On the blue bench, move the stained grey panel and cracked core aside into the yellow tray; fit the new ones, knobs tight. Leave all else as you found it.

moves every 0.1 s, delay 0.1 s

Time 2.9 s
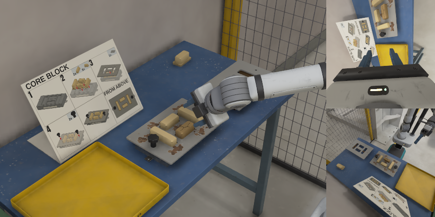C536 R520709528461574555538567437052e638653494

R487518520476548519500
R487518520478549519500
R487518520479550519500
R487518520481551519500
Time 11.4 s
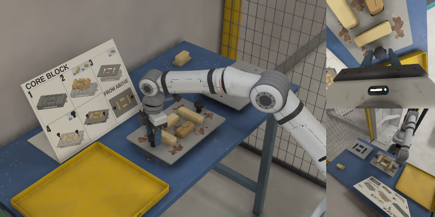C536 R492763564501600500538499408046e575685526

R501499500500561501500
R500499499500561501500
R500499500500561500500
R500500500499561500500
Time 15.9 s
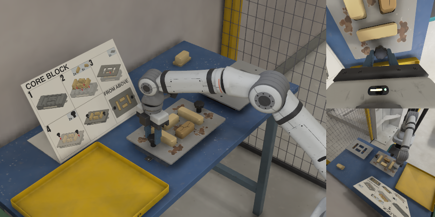C536 R492763563500600498576499435037e575686526

R502499500502438501500
R502499501501438501500
R501499501501438501500
R501499501501452501500
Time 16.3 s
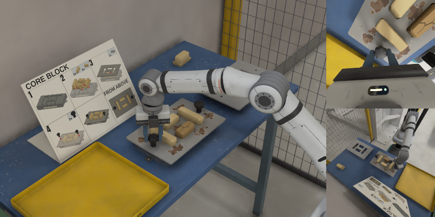C536 R492763563501600499600499508037e575686526

R501499500501476501500
hold
hold
R500499500500500501510
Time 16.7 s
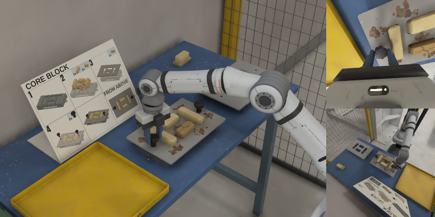C536 R492762563501600499581500559037e575685526

R500499500500500501509
hold
hold
R500500500500504500500
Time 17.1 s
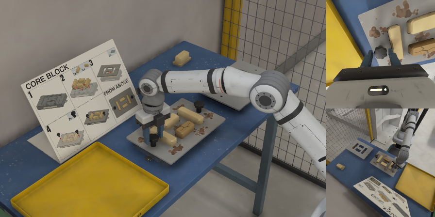C536 R492762563501600499581500559046e575685526

R500500500500525500500
R500500500500547500500
R501500500500558500500
R501499500500561500500
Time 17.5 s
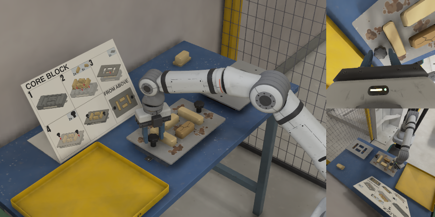C536 R492762563500600499596500528046e575685526

R500499500500562500500
R500500500500561500500
R500500500500561500500
R500500500500561500500
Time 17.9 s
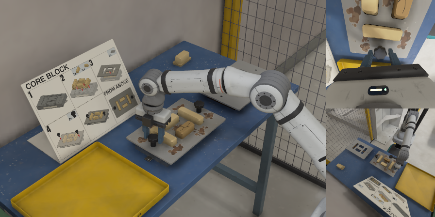C536 R492762564501600500582499442046e575685526

R500500500500561501500
R500500500500561501500
R500499500500561500500
R500499500499561500500
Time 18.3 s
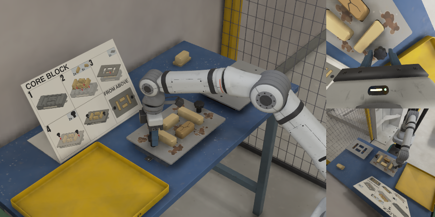C536 R492762564500600500506500400046e576685526

R500500499499561500500
R501500500500561500500
R500500500500561500500
R500500500500561501500
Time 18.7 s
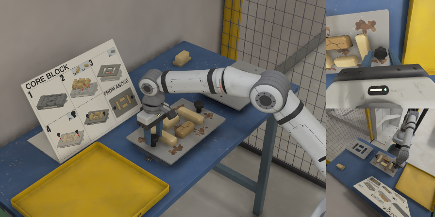C536 R492762564501600500426500433046e575685526

R500499500500561501500
R501499500500561500500
R500500500499562500500
R500500500500562501500
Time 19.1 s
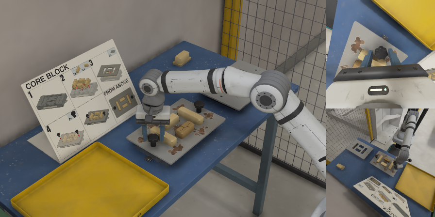C536 R492762564501600500401501516046e575685526

R500500500500561501500
R500499499500561500500
R500500500499561500500
R500500500500557500500
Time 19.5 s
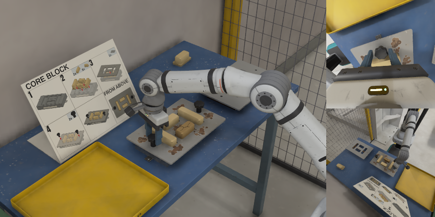C536 R492762563500600500442500581046e575685526

R501500500500536500500
R500500499500513500500
hold
R500499500
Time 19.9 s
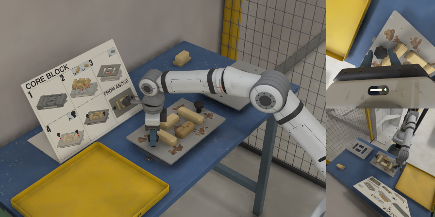C536 R492762563501600500504500600046e575685526

R500499500500500500500
hold
R500500500500500500460
R500500500500500500460
R500500500500500500460
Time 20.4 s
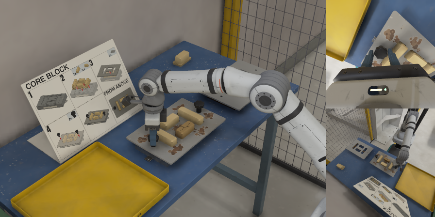C536 R492762564501600500504500600039e575685526

R500500499500500500490
R500500499500500500490
R500500499500500500490
R500500499500486500500
R500500499500463500500
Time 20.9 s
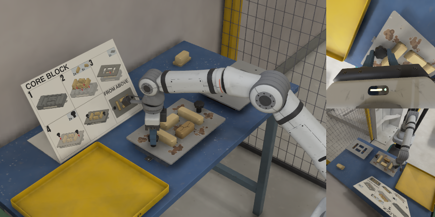C536 R492762564501600500502500600037e575685526

R500500499500446500500
R500500499500439500500
R500500498500438500500
R501500498500438500500
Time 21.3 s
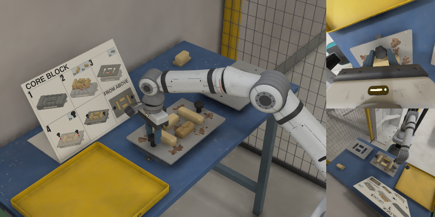C536 R492762564500600500432501573037e575685526

R501500498500438500500
R501500498501438500500
R501500498501438500500
R501500498500438500500
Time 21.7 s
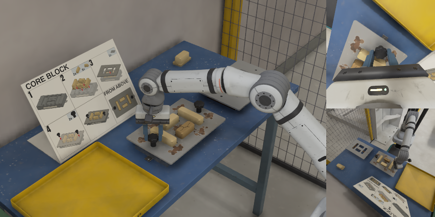C536 R492762564500600500400500492037e575685526

R502500498500438500500
R502500498501438500500
R502500498501438500500
R502500498501438499500
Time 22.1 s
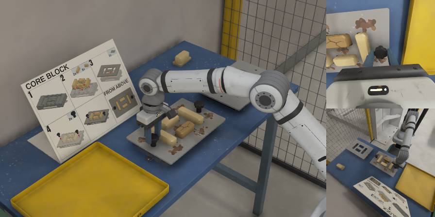C536 R492762564500600500444500417037e575685526

R502500498501438499500
R502500499501438499500
R503500499501438499500
R503500499501438499500
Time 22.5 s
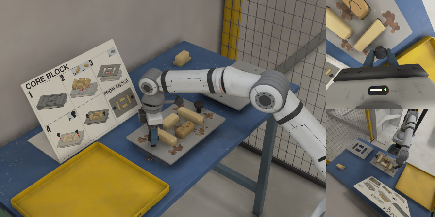C536 R492762564500600499530499405037e575685526

R502500499501438500500
R502500500501438500500
R502500500502438500500
R502500500502439500500
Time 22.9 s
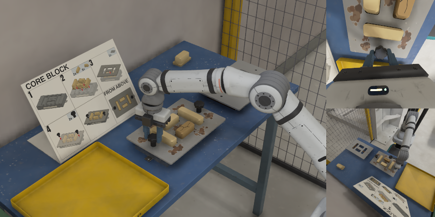C536 R492762563501600499593499464037e575686526

R502500500501439500500
R501500500501438500500
R501500500501451500500
R501500500501475501500
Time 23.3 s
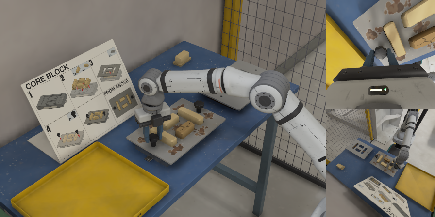C536 R492762564501600499587500549037e575685526

hold
hold
R501500500500500500510
R501500500500500500509
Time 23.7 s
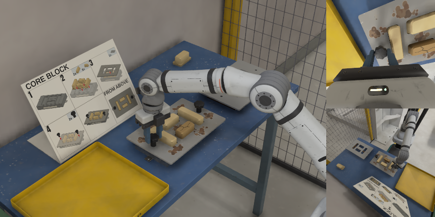C536 R492762564501600499581500559037e575685526

hold
hold
R500499500500504500500
R500499500500525500500
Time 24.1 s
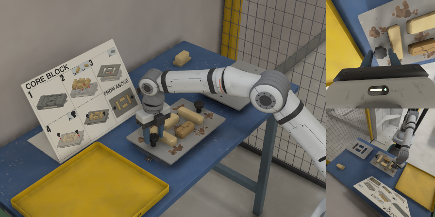C536 R492762564501600499581500559046e575685526

R500500500500547501500
R500500500500558501500
R500499500500561500500
R500499500500562500500
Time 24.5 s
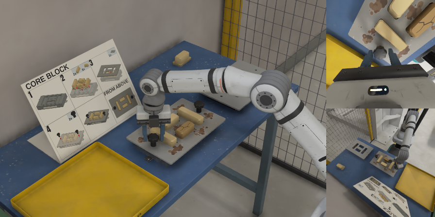C536 R492762564500600500600500495046e576685526

R500500499500561500500
R500500499500561500500
R500500500499561500500
R500500500499561500500
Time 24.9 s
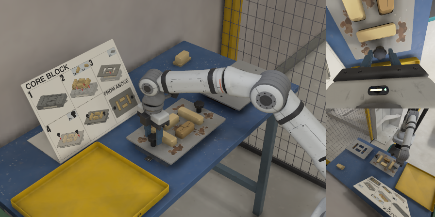C536 R492762563500600500558500419046e575685526

R501500500500561500500
R500500500500561500500
R500500500500561501500
R500500500500561501500
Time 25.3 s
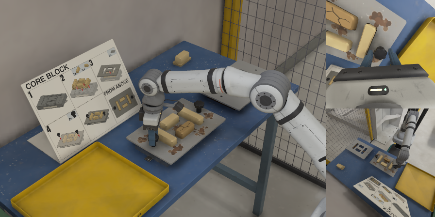C536 R492762563500600500473500404046e575685526

R501499500500561500500
R500499500499561500500
R500500500499561500500
R500500500500561500500
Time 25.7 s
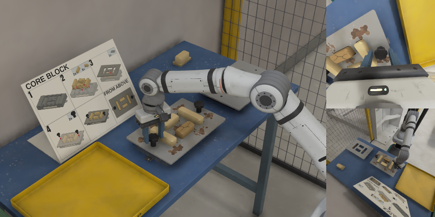C536 R492762564500600500408500461046e575685526

R500500500500561500500
R500500500500561501500
R501500500500562501500
R501499500500562501500
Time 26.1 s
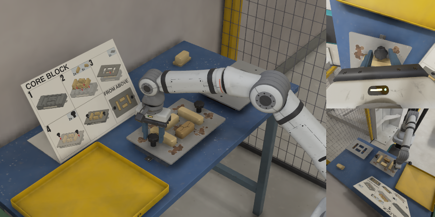C536 R492762564500600500412500548046e575685526

R500499500500561500500
R500499500500561500500
R500500499500557500500
R500500499500536501500
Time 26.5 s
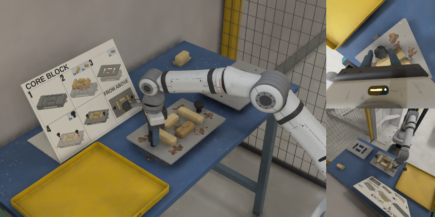C536 R492762564501600500483500598046e575685526

R500500500
R500500500500502500500
hold
hold
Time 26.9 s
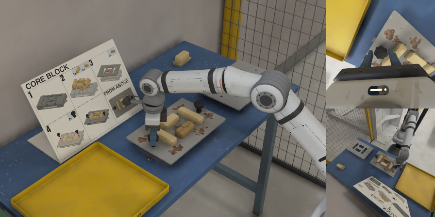C536 R492762563500600500504500600046e576685526

R500499500500500500460
R500499500500500500460
R500500500500500500460
R501500500500500500460
hold
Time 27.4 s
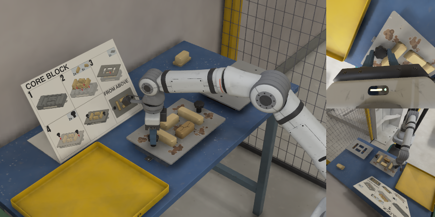C536 R492762564500600500504500600038e575685526

hold
R500500499500496500500
R500500499500475500500
R500500499500452500500
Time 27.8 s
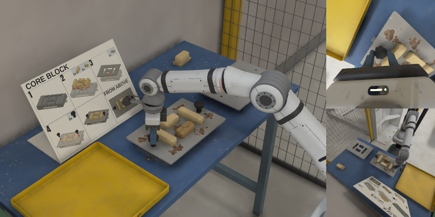C536 R492762564500600500498500600037e575685526

R500500499500441500500
R501500499500438500500
R501500498500438499500
R501500498500438499500
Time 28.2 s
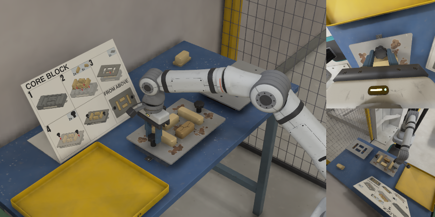C536 R492762564500600500424500565037e576685526

R501500498501438499500
R501500498501438499500
R501500498501438499500
R502500498500438499500
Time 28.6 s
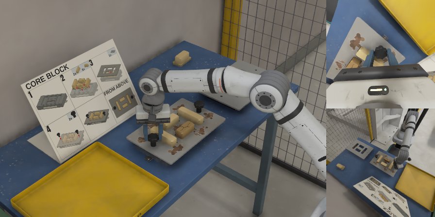C536 R492762564500600500402500481037e575685526

R502500498501438499500
R502500498501438499500
R502500498501438499500
R502500498501438499500
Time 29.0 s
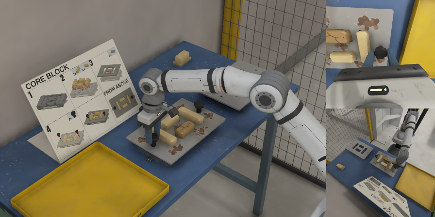C536 R492762564500600499454499411037e575685526

R502500499501438499500
R502500499501438500500
R502500499501438500500
R502500499502438500500
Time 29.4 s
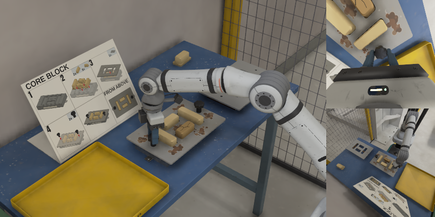C536 R492762564500600499540499409037e575685526

R502500499502438500500
R502500500502438500500
R502500500501438500500
R502500500501438501500
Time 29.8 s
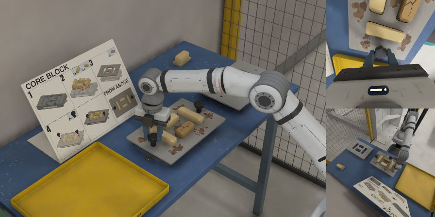C536 R492762563501600499597499475037e575686526

R502500500501438501500
R501500500501443501500
R501500500501463501500
hold
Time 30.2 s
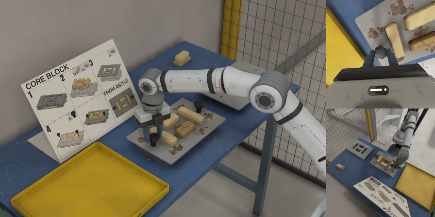C536 R492762564501600499584499554037e575685526

hold
hold
R501500500500500501510
R501500500500500501509
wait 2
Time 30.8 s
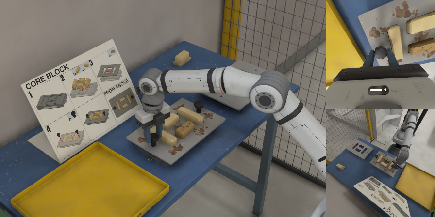C536 R492762564501600499581500559040e575685526

hold
hold
R500500500500513500500
R500500500500537500500
